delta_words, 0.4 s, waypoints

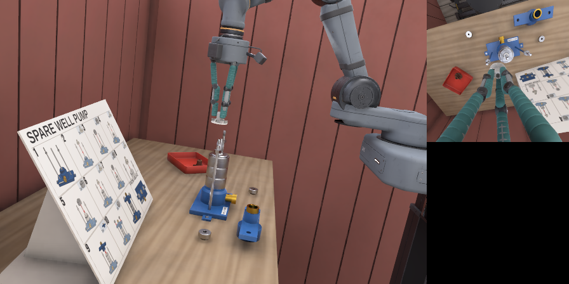R 40 147 1002, 0 100 1, 37 1 -93, 17. Base. Camera 410, 3 23 97, 99 -13 0

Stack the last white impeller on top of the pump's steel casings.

R right 11 down 27 near 35 tipaway 0 close 4 B500500500
